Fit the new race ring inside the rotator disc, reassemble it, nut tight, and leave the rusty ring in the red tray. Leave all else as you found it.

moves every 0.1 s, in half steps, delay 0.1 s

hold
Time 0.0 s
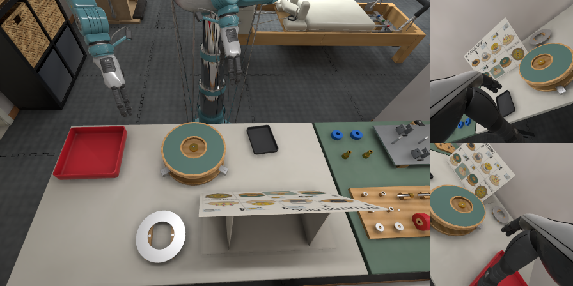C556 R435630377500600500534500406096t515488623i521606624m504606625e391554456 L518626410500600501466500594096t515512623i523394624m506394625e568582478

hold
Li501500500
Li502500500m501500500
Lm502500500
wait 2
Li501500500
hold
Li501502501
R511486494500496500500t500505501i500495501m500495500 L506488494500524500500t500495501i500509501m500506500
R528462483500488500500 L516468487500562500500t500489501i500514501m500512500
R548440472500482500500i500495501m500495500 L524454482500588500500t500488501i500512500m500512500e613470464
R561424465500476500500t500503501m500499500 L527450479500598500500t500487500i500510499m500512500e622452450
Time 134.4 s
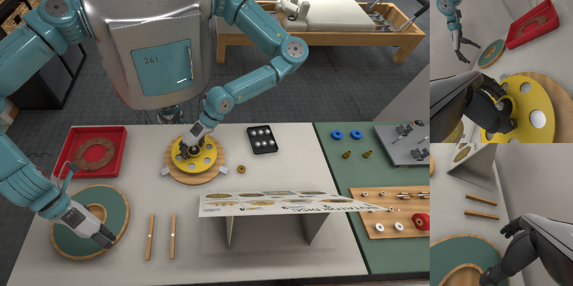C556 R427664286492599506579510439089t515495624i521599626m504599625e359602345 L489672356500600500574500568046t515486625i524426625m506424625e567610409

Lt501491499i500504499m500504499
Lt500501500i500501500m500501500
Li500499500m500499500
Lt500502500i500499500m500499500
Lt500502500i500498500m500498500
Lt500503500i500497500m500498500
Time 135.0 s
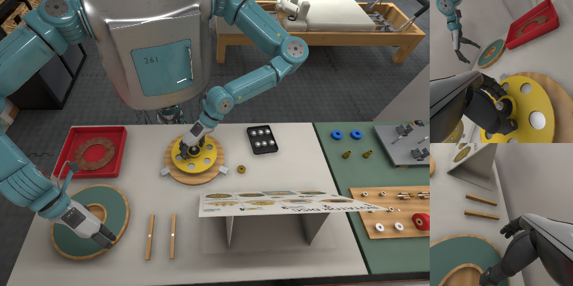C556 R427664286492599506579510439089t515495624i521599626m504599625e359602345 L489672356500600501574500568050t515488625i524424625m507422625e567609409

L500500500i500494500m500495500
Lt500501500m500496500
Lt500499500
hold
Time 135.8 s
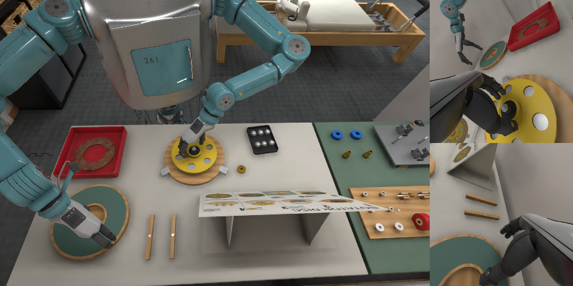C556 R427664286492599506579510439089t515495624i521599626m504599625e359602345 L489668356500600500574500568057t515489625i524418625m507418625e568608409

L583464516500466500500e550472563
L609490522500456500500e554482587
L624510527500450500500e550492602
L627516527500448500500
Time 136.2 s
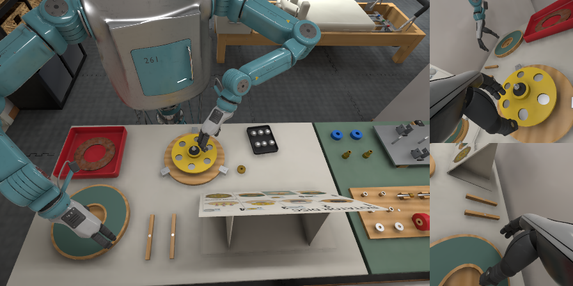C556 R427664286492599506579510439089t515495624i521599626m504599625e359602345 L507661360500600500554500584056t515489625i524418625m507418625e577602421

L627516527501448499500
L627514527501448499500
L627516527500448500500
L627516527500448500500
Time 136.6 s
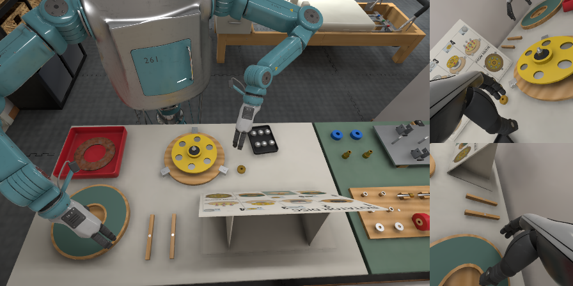C556 R427664286492599506579510439089t515495624i521599626m504599625e359602345 L534664366500600500519500598056t515489625i524418625m507418625e584601442

L617518525501452499500
L600520522500460497500
L568518515500472497500
L532510507
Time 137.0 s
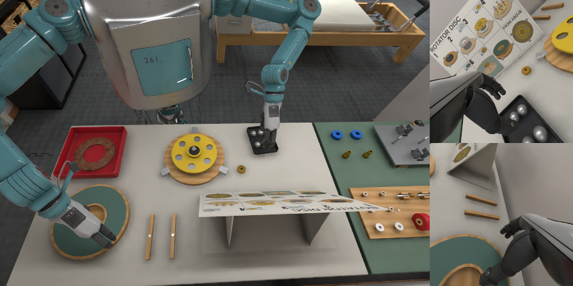C556 R427664286492599506579510439089t515495624i521599626m504599625e359602345 L557668371500600500487500599056t515489625i524418625m507418625e586598457

L507504501500496500500
hold
hold
L497508500t500497500i500503500m500503500
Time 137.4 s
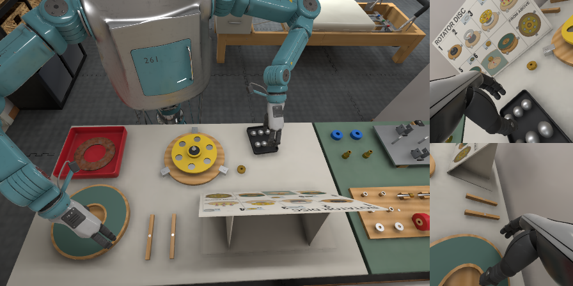C556 R427664286492599506579510439089t515495624i521599626m504599625e359602345 L559669371500600500483500599056t515489625i524418625m507418625e586598458

L496516499t500492500i500509500m500509500e500502492
L494522500t500499500i499501500m500502500e500502489
L496520499t500494499i499502499m500503499e499506490
L494522500t500499500i500503500m500502500
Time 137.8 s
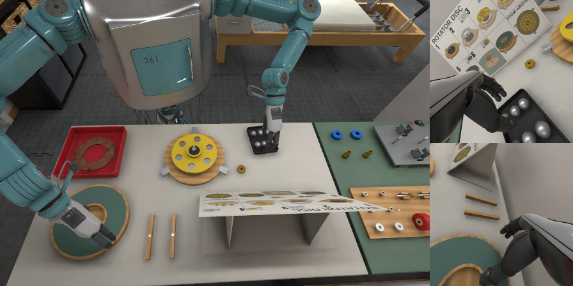C556 R427664286492599506579510439089t515495624i521599626m504599625e359602345 L558672371500600500483500599047t515485625i524422626m507423625e586599457

L497522500t500496500i500505500m500505500
L499522501t500496500
L500520500t500496500i500504500m500504500
L500518500t500499500i500501500m500501500
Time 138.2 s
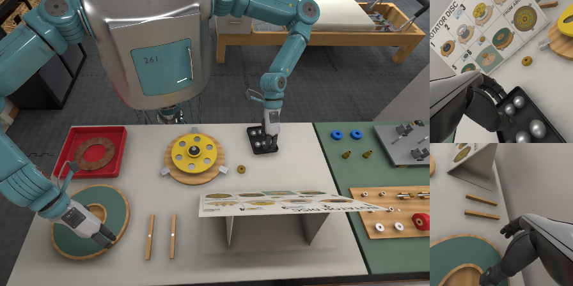C556 R427664286492599506579510439089t515495624i521599626m504599625e359602345 L558676371500600500483500599040t515481624i524426625m507426625e585601456

L500514500t500494499i500504499m500503499
L500512500t500499500i500501500m500501500
L500512500t500497500i500502500m500502500
Lt501492499i500504500m500504499
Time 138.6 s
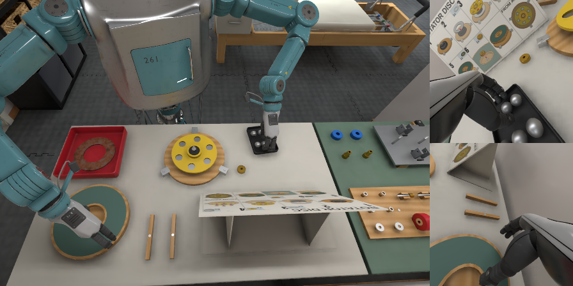C556 R427664286492599506579510439089t515495624i521599626m504599625e359602345 L558679371500600500483500599033t515477624i524429625m506429625e585602455

L500502500t500498500i500501500m500501500
Lt500502500i500499500m500499500
hold
hold
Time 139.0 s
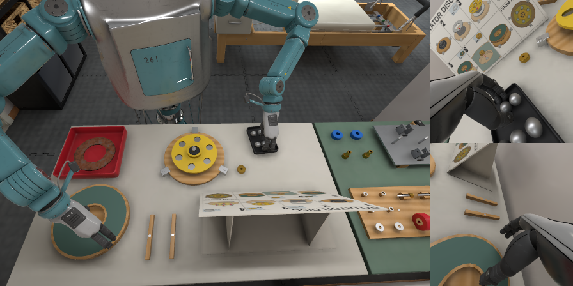C556 R427664286492599506579510439089t515495624i521599626m504599625e359602345 L557680371500600500483500599030t515475624i524430625m507430625e585603455

Lt500496500i500504500m500504500
Lt500492500i500508500m500506500
Lt500496500i500504500m500504500
Lt500497500i500504500m500504500
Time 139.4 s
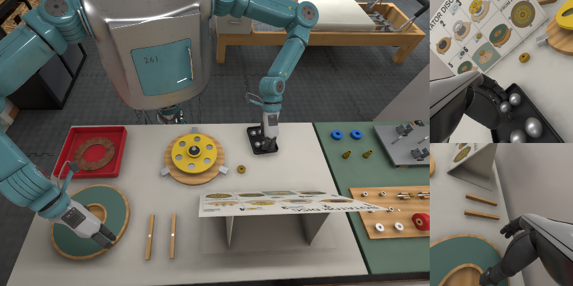C556 R427664286492599506579510439089t515495624i521599626m504599625e359602345 L557680371500600500483500599023t515472624i524435625m506434625e585603455

Lt500497500i500503500m500504500
Lm500504500
Lt499500500i499500500m499500500
Lt500496499i500501499m500501499
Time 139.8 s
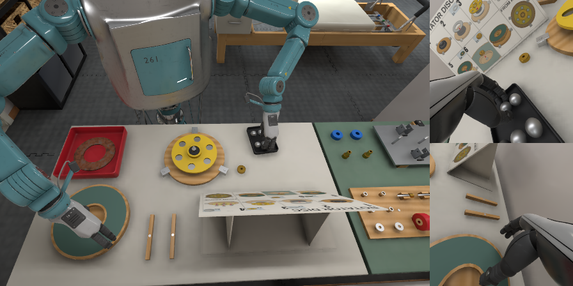C556 R427664286492599506579510439089t515495624i521599626m504599625e359602345 L558680371500600500483500599020t515471624i524437625m507436625e585603455

Lt500492498i499503499m500503499
Lt501490497i500504499m500504498
L500486500
L500458500t501491498i499505499m500506498
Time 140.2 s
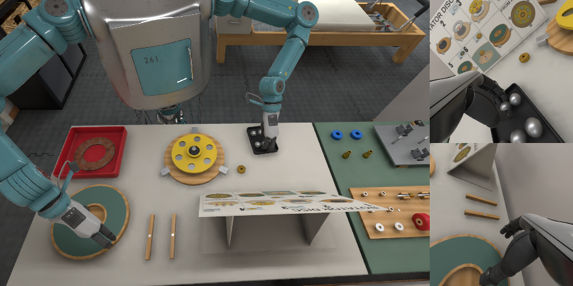C556 R427664286492599506579510439089t515495624i521599626m504599625e359602345 L558680371500600500483500599018t515470624i524437625m506436625e585603455

L485442493500502500500
L456448481500508500500
L430466471500512500500
L416482462500514500500e494516433
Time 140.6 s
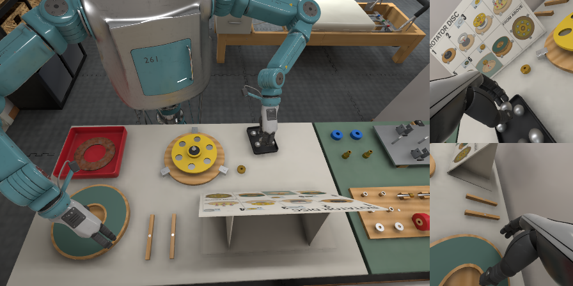C556 R427664286492599506579510439089t515495624i521599626m504599625e359602345 L554671370500600500485500599017t515470624i523438625m506437625e585600454

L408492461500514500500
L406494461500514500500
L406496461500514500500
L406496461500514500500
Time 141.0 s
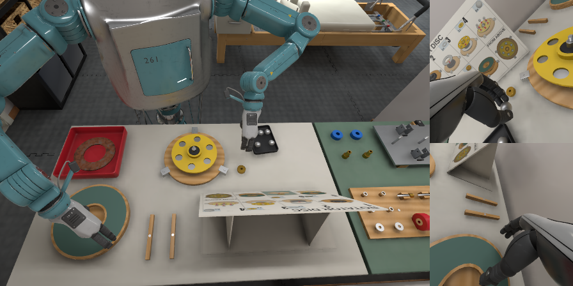C556 R427664286492599506579510439089t515495624i521599626m504599625e359602345 L535668362500600500495500600017t515470624i523438625m507437625e583605440

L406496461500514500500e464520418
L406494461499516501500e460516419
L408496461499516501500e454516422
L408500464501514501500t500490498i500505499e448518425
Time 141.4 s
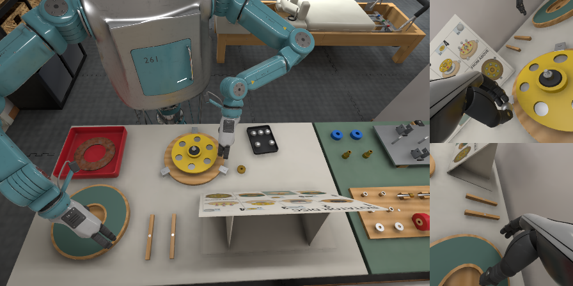C556 R427664286492599506579510439089t515495624i521599626m504599625e359602345 L513667352500600500508500600011t516465623i523440625m506440624e575610422

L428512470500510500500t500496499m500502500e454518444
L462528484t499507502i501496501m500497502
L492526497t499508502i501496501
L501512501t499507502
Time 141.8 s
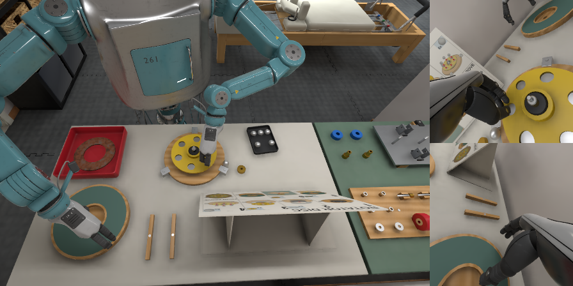C556 R426664286492599506579510439089t515495624i521599626m504599625e359602345 L501671347500600500513500599007t516463623i523441625m506441624e567614411

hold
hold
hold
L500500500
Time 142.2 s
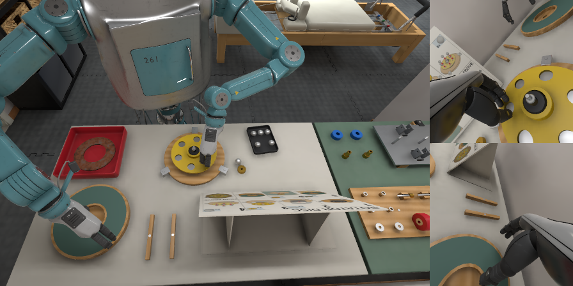C556 R427664286492599506579510439089t515495624i521599626m504599625e359602345 L501671347500600500513500599014t515468624i524439625m506439625e566614411

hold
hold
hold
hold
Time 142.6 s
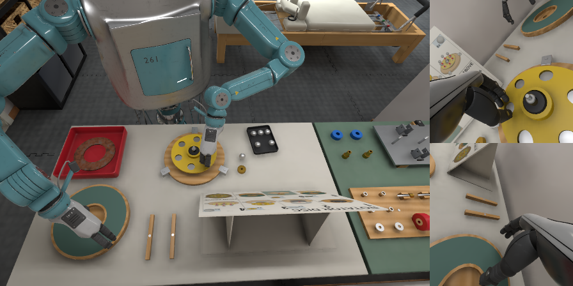C556 R427664286492599506579510439089t515495624i521599626m504599625e359602345 L501671347500600500513500599014t515468624i524439625m506439625e566615411

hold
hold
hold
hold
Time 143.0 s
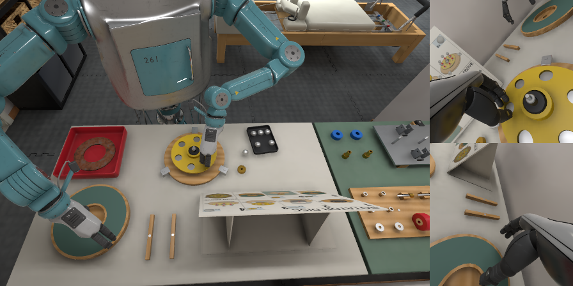C556 R427664286492599506579510439089t515495624i521599626m504599625e359602345 L501671347500600500513500599014t515468624i524439625m506439625e566615411

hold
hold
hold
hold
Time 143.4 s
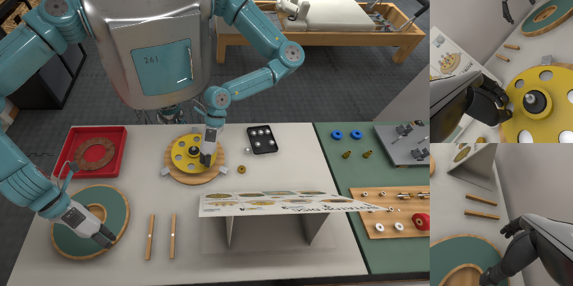C556 R427664286492599506579510439089t515495624i521599626m504599625e359602345 L501671347500600500513500599014t515468624i524439625m506439625e566615411

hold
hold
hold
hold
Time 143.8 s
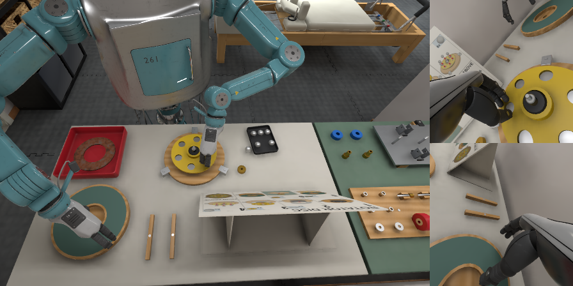C556 R427664286492599506579510439089t515495624i521599626m504599625e359602345 L501671347500600500513500599014t515468624i524439625m506439625e566615411

L503472500t500502500i500498500m500498500
L513450504t500507500i500492500m500493500
L551460523t500510500i500490500m500490500
L592488542
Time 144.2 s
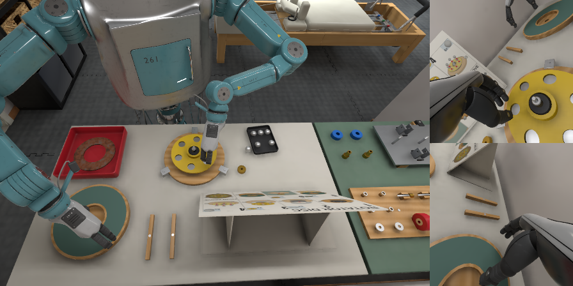C556 R426664286492599506579510439089t515495624i521599626m504599625e359602345 L503665348500600500514500599022t515472624i524435625m506435625e568612412

L614504551e567468602
L618510552e557464609
L615514552e544462608
L610520549501498499500
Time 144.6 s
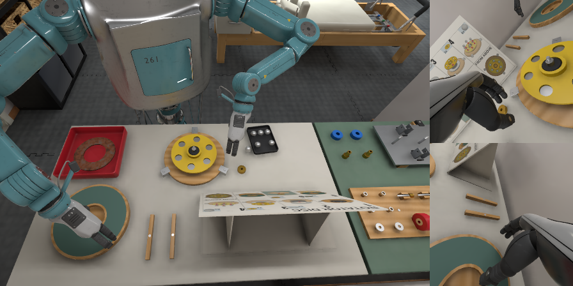C556 R427664286492599506579510439089t515495624i521599626m504599625e359602345 L527665359500600500513500599034t515478624i524429625m506428625e580606431

L580546536
L545570520
L517570509
L504552501
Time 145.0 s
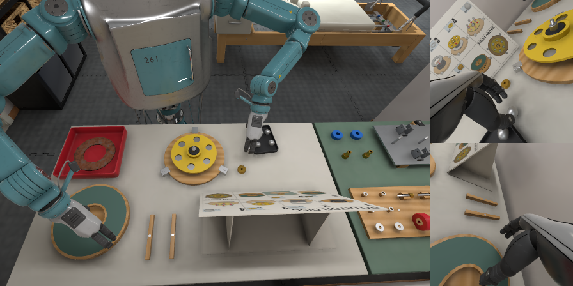C556 R427664286492599506579510439089t515495624i521599626m504599625e359602345 L541676365500600500512500599034t515478624i524429625m506428625e584603446

L500528500
hold
hold
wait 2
Lt500497500i500502500m500503500
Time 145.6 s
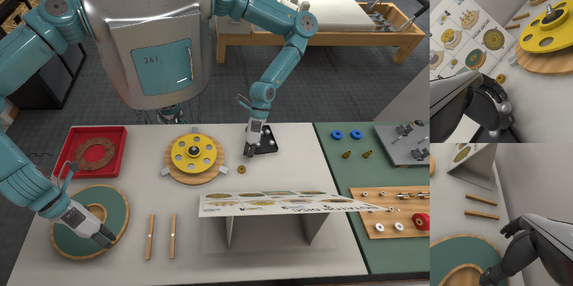C556 R427664286492599506579510439089t515495624i521599626m504599625e359602345 L541681365500600500512500599034t515478624i524429625m506428625e583607445

Lt500491500i500508500m500508500
Lt500498500i499500500m500501500
Lt501494499i499502500m500502499
Lt500497500i500503500m500504500
Li500504500m500505500
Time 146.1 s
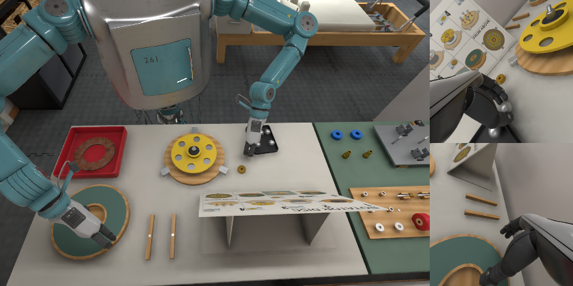C556 R427664286492599506579510439089t515495624i521599626m504599625e359602345 L541681365500600500512500599026t515473624i523431625m506432625e583607445

Lt500497500i500504500
Lt500499500i500500499m500501500
Lt500495499i500501500m500502499
Lt501492497i500503499m500504498
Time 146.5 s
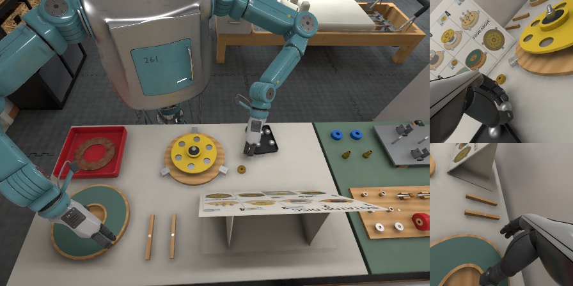C556 R427664286492599506579510439089t515495624i521599626m504599625e359602345 L541681365500600500512500599020t515471624i524436625m506435626e583607445

L500496500t501491497
L500472500i499504499m500506498
L497446497t500495499i499503500m500505499
L476430490
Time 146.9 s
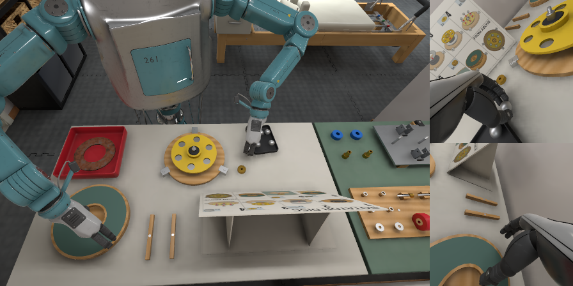C556 R427664286492599506579510439089t515495624i521599626m504599625e359602345 L541680365500600500512500599018t516469624i524436625m507435625e583606446

L449432477t500494499
L417452461500502503500t500492498e485504425
L393474451500504503500t500491498i500503499m499505498e470518398
L380486447500504500500t500490498e454526385
